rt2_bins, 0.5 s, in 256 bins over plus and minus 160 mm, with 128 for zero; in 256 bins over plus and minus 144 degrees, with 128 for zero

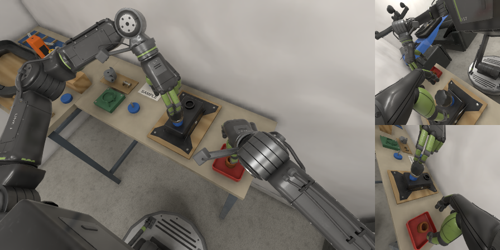R 439 -119 149, 1 0 -100, 82 57 1, 62, tips 15 8 124, 24 85 126, 7 85 125, -10 40 66, -21 39 59. L 465 111 192, 0 0 -100, 36 93 0, 76, tips 15 -1 125, 24 -92 126, 6 -93 125, -10 -40 66, -22 -39 60. Base. Camera 200 -170 664, 41 32 -85, 50 -86 -8

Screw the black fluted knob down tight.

0 128 129 128 128 128 128 90 128 128 128 128 128 128 128 128 128 128 128 128 128 128 128 91 178 145 128 128 143 53 128 128 128 128 128 128 128 128 128 128 128 128 128 128 128 128 128 128
